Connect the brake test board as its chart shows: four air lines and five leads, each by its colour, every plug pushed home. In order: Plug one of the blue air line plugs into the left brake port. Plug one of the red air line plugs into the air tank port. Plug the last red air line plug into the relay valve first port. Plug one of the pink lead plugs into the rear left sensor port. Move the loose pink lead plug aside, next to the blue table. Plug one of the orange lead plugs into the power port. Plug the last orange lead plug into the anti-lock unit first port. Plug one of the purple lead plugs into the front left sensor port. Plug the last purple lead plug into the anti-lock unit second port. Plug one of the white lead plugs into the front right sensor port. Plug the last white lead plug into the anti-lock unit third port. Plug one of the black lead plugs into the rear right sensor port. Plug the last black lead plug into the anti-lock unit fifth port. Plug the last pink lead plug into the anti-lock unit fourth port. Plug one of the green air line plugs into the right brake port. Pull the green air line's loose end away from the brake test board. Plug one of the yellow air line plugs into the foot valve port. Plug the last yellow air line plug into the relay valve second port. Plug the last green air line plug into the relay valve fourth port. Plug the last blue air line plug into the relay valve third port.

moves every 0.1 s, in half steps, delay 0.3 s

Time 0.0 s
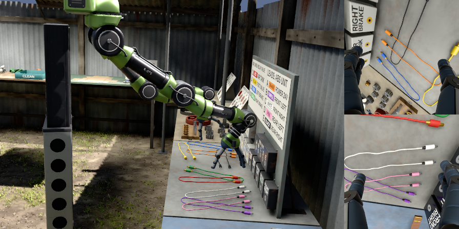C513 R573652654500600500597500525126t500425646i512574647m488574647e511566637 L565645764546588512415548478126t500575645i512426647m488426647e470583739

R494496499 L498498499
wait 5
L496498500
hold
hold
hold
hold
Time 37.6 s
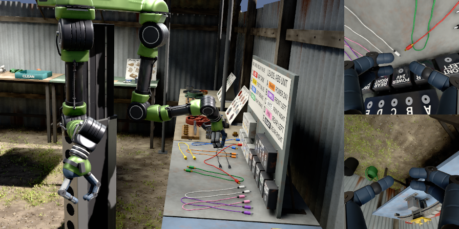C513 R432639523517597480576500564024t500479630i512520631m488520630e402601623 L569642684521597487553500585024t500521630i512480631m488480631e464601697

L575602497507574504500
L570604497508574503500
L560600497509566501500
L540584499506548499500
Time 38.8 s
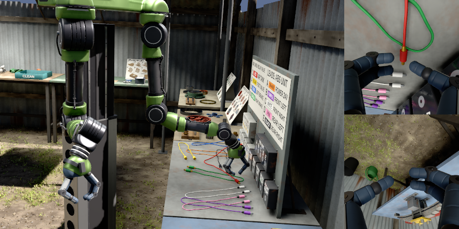C513 R433638524517597480576500564024t500479630i512520630m488520630e402601623 L589676683505599485596500528024t500521630i512480631m488480631e486603692

L505516492
L508528486
L508536486500502500500
L508538491
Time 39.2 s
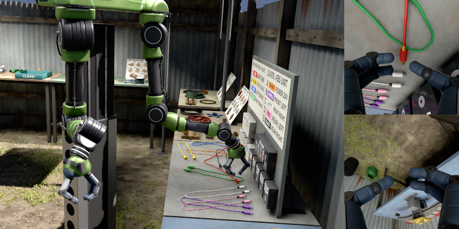C513 R433639523517597480576500564024t500479630i512520631m488520630e402601623 L590677682505599485596500528024t500521630i512480631m488480631e486602692

L504538493
L501530498
L498518499
L497506505
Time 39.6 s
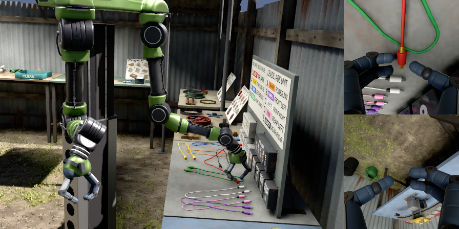C513 R433639523517597480576500564024t500479630i512520630m488520630e402601623 L592683680504599485596500527024t500521630i512480631m488480631e490602692

L494500513
L493500519
L491500523
L491500518
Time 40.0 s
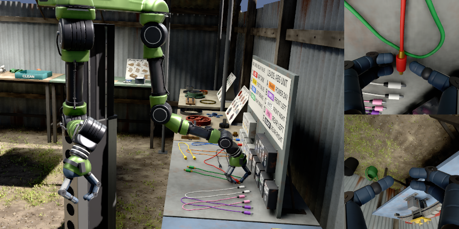C513 R433638524517597480576500564024t500479630i512520630m488520630e402601623 L592686680504599485596500527024t500521630i512480631m488480631e491602692

hold
L498500503
L501500494
L503500492
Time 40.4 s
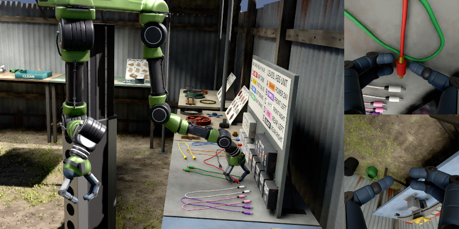C513 R433639524517597480576500564024t500479630i512520631m488520630e402601623 L590686683504599485596500527024t500521630i512480631m488480631e490602692

L503500492
Lt500501500i500499500
L498500499
hold
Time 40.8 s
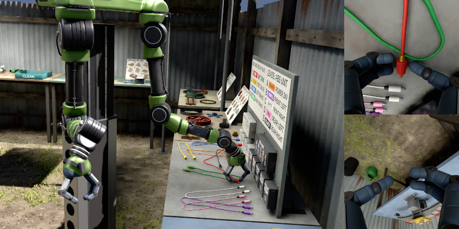C513 R433639524517597480576500564024t500479630i512520631m488520630e402601623 L591686683504599485596500527023t500521630i512480630m488480631e490602692

hold
L496500507
L495500511
L495502511
L496502507
hold
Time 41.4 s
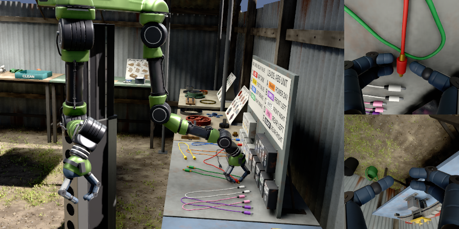C513 R433639523517597480576500564024t500479630i512520631m488520630e402601623 L591686682504599485596500527024t500521629i512480630m488480631e490602692

L496502502500498500500i500499501
hold
hold
hold
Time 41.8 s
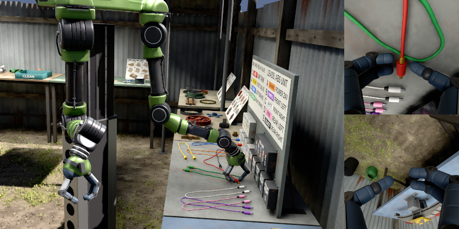C513 R433639523517597480576500564024t500479630i512520630m488520630e402601623 L591687683505599485596500527024t500521629i512480630m488480631e490602692

Lt500496500i500503501m500504500
Lt500495500i500504501m500505500
Li500505500
Lt500495500i500505500m500505500
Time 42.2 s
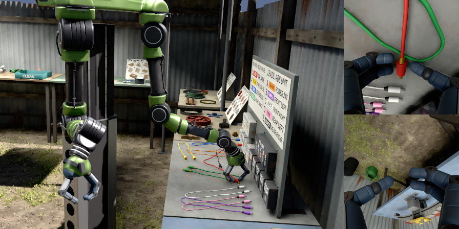C513 R433639523517597480576500564024t500479630i512520630m488520630e402601623 L590687684505599485596499528024t500521629i512480630m488480631e490602692

Lt500495501i500505501m500505500
Li500504501m500505500
Lt500501500i500505500m500500499
Lt500496498i500503499m500504498
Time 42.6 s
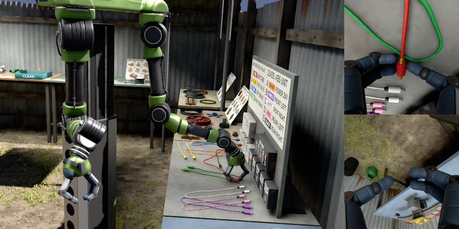C513 R433639523517597480576500565024t500479630i512520630m488520630e402601623 L590687684505599485596500528014t500516629i512485630m488485631e490602692

Lt500488492i500508495m500510494
Lt500481487i500512492m500515492
L497498501t500480486i500514492m500516491
L500474500t500482487
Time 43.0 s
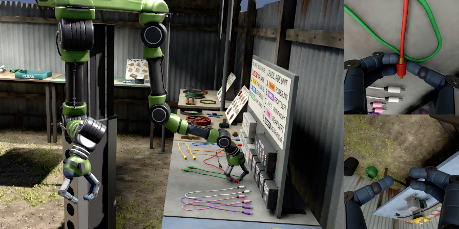C513 R433639523517597480576500565024t500479630i512520631m488520630e402601623 L590686684505599485596499528011t500515630i512488631m488486631e490602692

L500450500
L500430500i500514492
L497430501
L497450501
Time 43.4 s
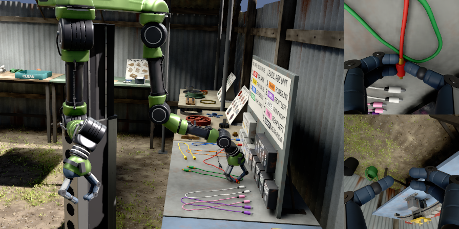C513 R433639523517597480576500564024t500479630i512520630m488520630e402601623 L590686684505599485596500528007t500512628i512489630m488487630e489602692

hold
hold
hold
hold
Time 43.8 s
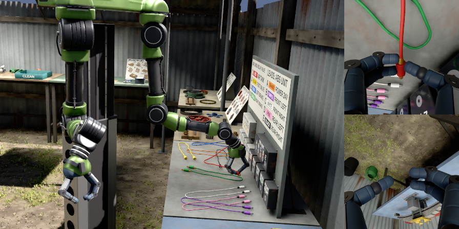C513 R433638524517597480576500564024t500479630i512520630m488520630e402601623 L590675684505599485596499528007t500512628i512489630m488487630e486602692

hold
hold
L499496502
hold
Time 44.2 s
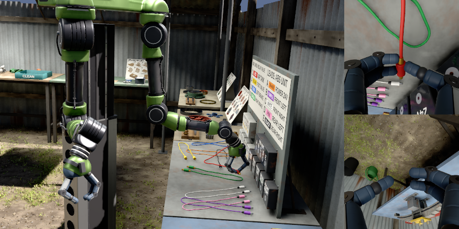C513 R433638524517597480576500565024t500479630i512520630m488520630e402601623 L590674684505599485596500528007t500512628i512489630m488487630e486602692

L499498502
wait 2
L493472512500494500500
L485444524500488500500
L479408538500480500500
L474382550500472500500
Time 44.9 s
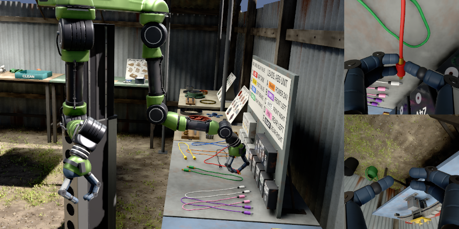C513 R433638524517597480576500564024t500479630i512520630m488520630e402601623 L590674684505599485596500528007t500512628i512489630m488487630e486602692

L471366558500468500500
L471358562500466500500
L471358566500466500500
L471360574500466500500
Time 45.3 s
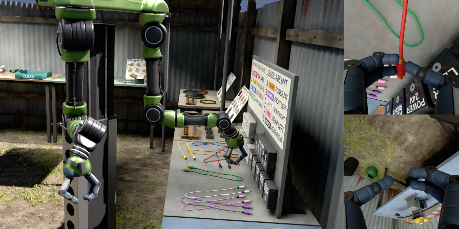C513 R433638524517597480576500564024t500479630i512520630m488520630e402601623 L588661689506599485593500537007t500512628i512489630m488487630e482603693

L472368586500466500500
L476380600499466502500
L481400618499466502500
L488422634501464503500
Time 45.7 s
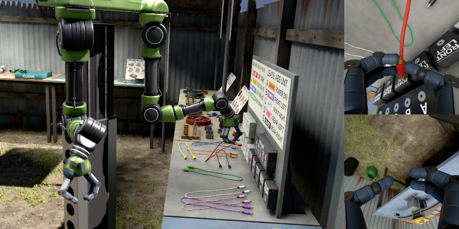C513 R433639524517597480576500564024t500479630i512520630m488520630e402601623 L583638700510599487584499555007t500512628i512489630m488487630e479603693

L495454648502464501500
L503480655502466501500
L508504658502466501500
L512520658500466500500
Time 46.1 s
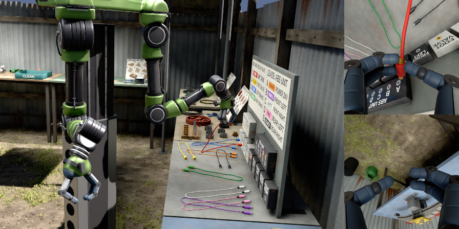C513 R433639523517597480576500565024t500479630i512520631m488520630e402601623 L580620719512599488571500571007t500512628i512489630m488487630e486603694

L516532656500466500500
L518540653500466500500
L522548650503464499500
L527556646503464499500
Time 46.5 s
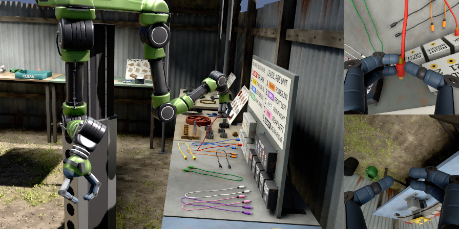C513 R433638524517597480576500565024t500479630i512520631m488520630e402601623 L582618745514599491555500584007t500512628i512489630m488487630e495601700

L531564639503466499500
L535566630503468499500
L543564613503470499500
L551558595503472499500
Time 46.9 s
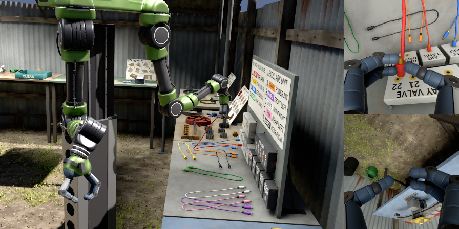C513 R433638524517597480576500565024t500479630i512520631m488520630e402601623 L586626771515599493537501593007t500512628i512489630m488487630e504598710

L558542566503480499500
L558528536
L542512512501496498500
L522504502
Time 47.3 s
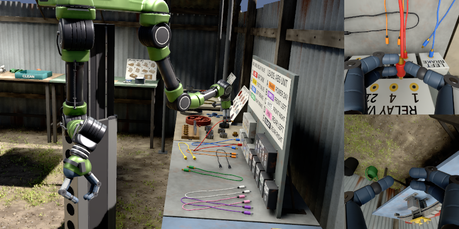C513 R433638524517597480576500565024t500479630i512520630m488520630e402601623 L593637791516599496519501598007t500512628i512489630m488487630e514591721

hold
hold
hold
hold
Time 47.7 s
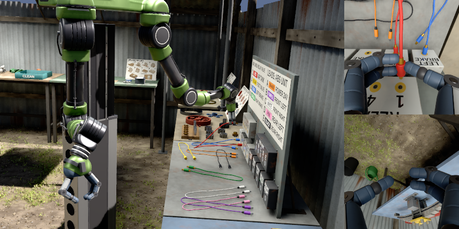C513 R433638524517597480576500565024t500479630i512520630m488520630e402601623 L601641796517599497514500599007t500512628i512489630m488487630e522586726

hold
hold
hold
L511496497501500503500
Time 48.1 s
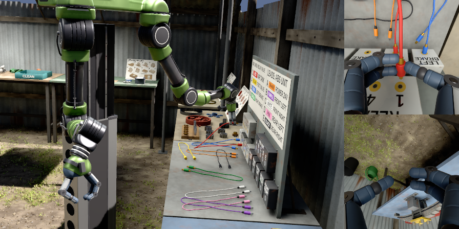C513 R433638524517597480576500564024t500479630i512520630m488520630e402601623 L601641796517599497514500599007t500512628i512489630m488487630e522586726

L525494494501500506500
L531494496
L526494495
L520496498
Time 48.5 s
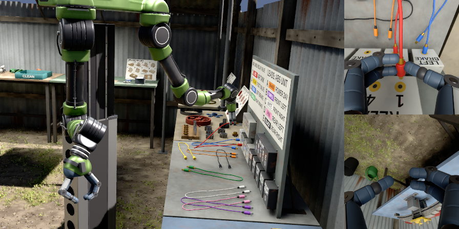C513 R433638524517597480576500565024t500479630i512520630m488520630e402601623 L602641796516599497514500599007t500512628i512489630m488487630e522586726

L517496499
L517496499
L517496499
L520496498
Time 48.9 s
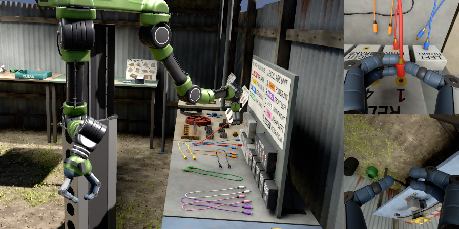C513 R433638524517597480576500565024t500479630i512520631m488520630e402601623 L607641795514599498514500599007t500512628i512489630m488487630e527582727

L522496499
L524494499
L522494499
L522492499
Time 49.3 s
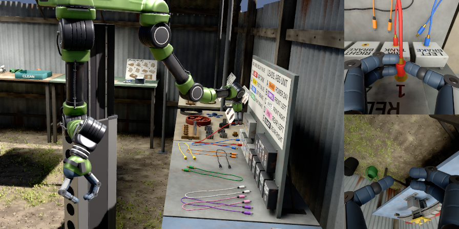C513 R433638524517597480576500565024t500479630i512520630m488520630e402601623 L610641795514599498514500599007t500512627i512489630m488487631e530580728

hold
L519496500
L517498499
L513498498
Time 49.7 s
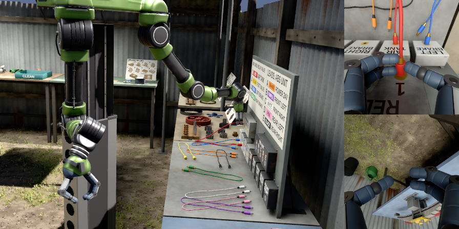C513 R432638524517597480576500565024t500479630i512520631m488520630e402601623 L611641795514599498514500599007t500511627i512488630m488487631e532578729

L506498499
L500496500
L497496498
L497496498
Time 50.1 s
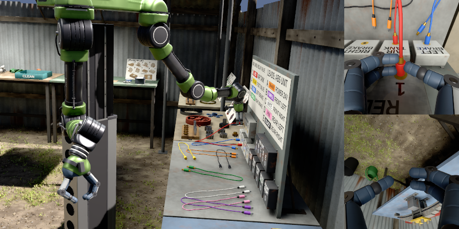C513 R432638524517597480576500565024t500479630i512520630m488520630e402601623 L611641795514599498514500599007t500511627i512488630m488487631e532578729

hold
hold
hold
L506494499
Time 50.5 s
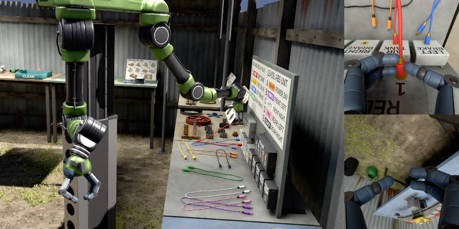C513 R433638524517597480576500564024t500479630i512520630m488520630e402601623 L611641795514599498514500599007t500511627i512488630m488487631e530579729

L513492498
L515490498501500498500
L520488498
L519490500
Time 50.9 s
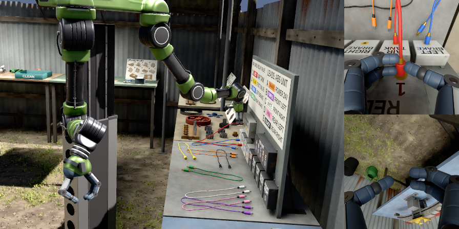C513 R433638524517597480576500564024t500479630i512520630m488520630e402601623 L611641795514599498514500599007t500511627i512488630m488487631e530579729

L518492502
L517496503
L518498502
L519500500
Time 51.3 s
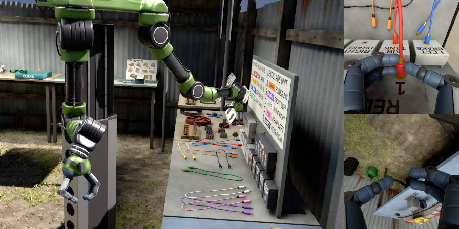C513 R432638524517597480576500565024t500479630i512520631m488520630e402601623 L611641795514599498514500599006t500511627i512488630m488487631e531578729

L518502497
L517500496
L513496494
L510492495
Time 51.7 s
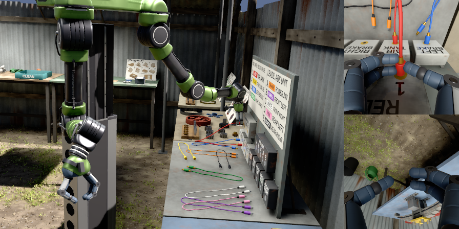C513 R432638524517597480576500565024t500479630i512520631m488520630e402601623 L612641795514599498514500599006t500511627i512488630m488487631e532578729

L510490495
L509490496
L510492499
L503492499
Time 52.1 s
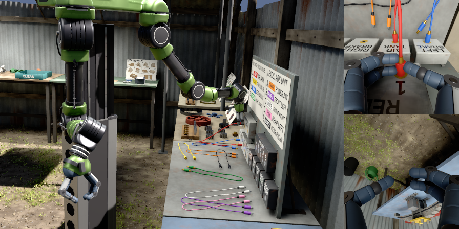C513 R432638524517597480576500565024t500479630i512520630m488520630e402601623 L613641795515599498514500599006t500511627i512488631m488487631e532578729

L496494500
L491494499
L488494500
hold
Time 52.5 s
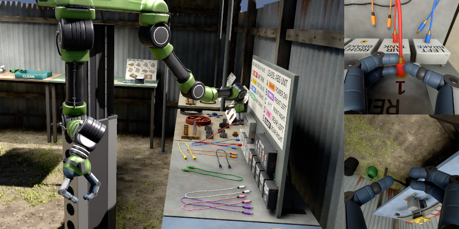C513 R432638524517597480576500564024t500479630i512520630m488520630e402601623 L613641795515599498514500599006t500511627i512488631m488487631e532578729

hold
hold
L489496498
hold
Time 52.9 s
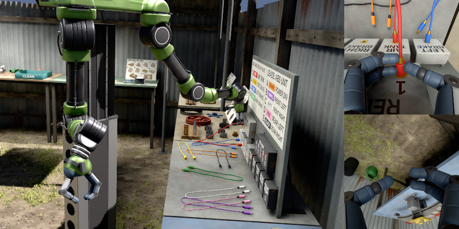C513 R433638524517597480576500564024t500479630i512520630m488520630e402601623 L612641795515599498514499599006t500511627i512488631m488487631e530580728

hold
hold
L496496500
hold
hold
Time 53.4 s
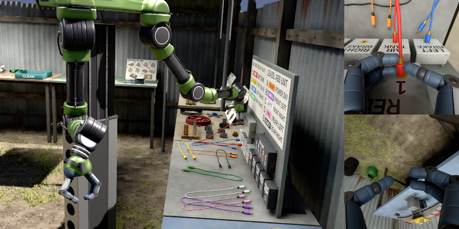C513 R433638524517597480576500564024t500479630i512520631m488520630e402601623 L612641795515599498514499599006t500511627i512488631m488487631e530580728

hold
L496496500
hold
hold
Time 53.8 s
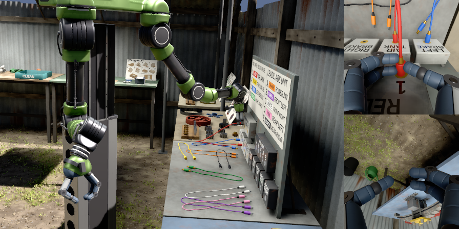C513 R433638524517597480576500565024t500479630i512520631m488520630e402601623 L612641795515599498514500599006t500511627i512488631m488487631e531579729

hold
L496496500
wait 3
Lt500484489
Lt500487491i500512492m500514491
Lt500496497i500504496m500505496
Lt500507502i500495500m500496499
Lt500510503i500492500m500493500
Lt500510503i500492501m500493500
Li500495500
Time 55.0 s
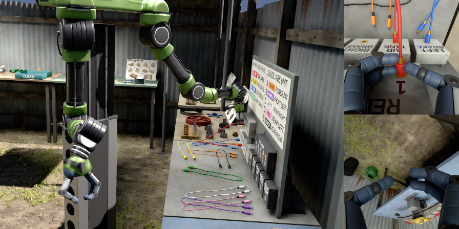C513 R433638524517597480576500564024t500479630i512520630m488520630e402601623 L612641795515599498514500599008t500512627i512488630m488487631e531579729

Lt500502500i500498500m500498500
hold
L486490496t500499500
L467476489
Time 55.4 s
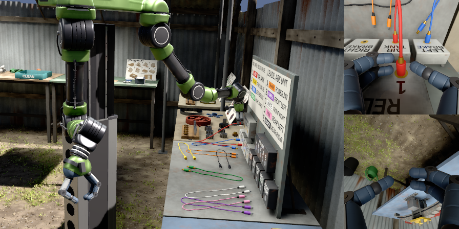C513 R433638524517597480576500564024t500479630i512520630m488520630e402601623 L612641795515599498514499599025t500522630i512480631m488480631e531579729

L450472459500498500500
L446480417500494500500
L450496380500494500500
L461512358500492500500
L471522350498492499500
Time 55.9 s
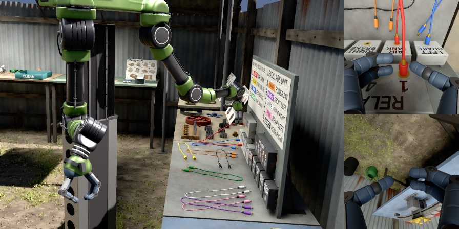C513 R433638524517597480576500565024t500479630i512520631m488520630e402601623 L608638793515599499514499599024t500521630i512480631m488480631e527583726

L479528348497492501500
L481532349497492501500
L482532350499492502500
L481534349500492500500
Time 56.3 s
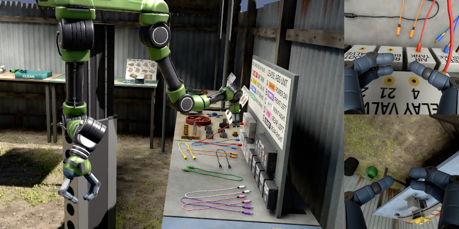C513 R433638524517597480576500564024t500479630i512520631m488520630e402601623 L601639771516599500509499600024t500521630i512480631m488480631e516593712

L482532350500492500500
L481534349498492499500
L482532350497492501500
L482532350497492501500
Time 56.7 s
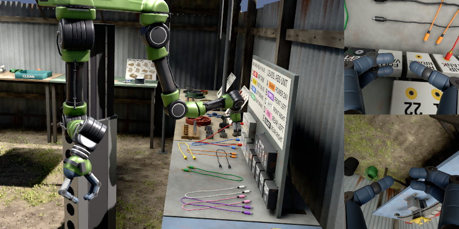C513 R433638524517597480576500564024t500479630i512520631m488520630e402601623 L599645745515599500505499600024t500521630i512480631m488480631e507598701

L484532351498492499500
L482534350498492499500
L482534350498492499500
L482532350497492501500
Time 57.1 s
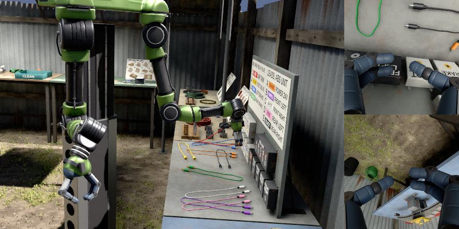C513 R433638524517597480576500564024t500479630i512520630m488520630e402601623 L596650719515599501500499600024t500521630i512480631m488480631e501600694

L485532350497492501500
L485532350497492501500
L484534351499492502500
L484536351500492500500
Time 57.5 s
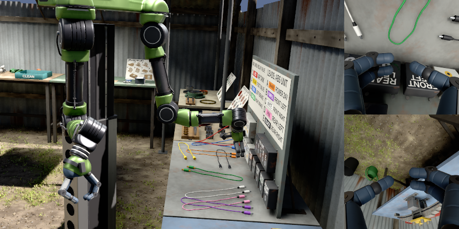C513 R433638524517597480576500564024t500479630i512520630m488520630e402601623 L593656693516599501495499600024t500521630i512480631m488480631e500601689

L484538351498492499500
L484542356498492499500
L484546363497492501500
L486550390
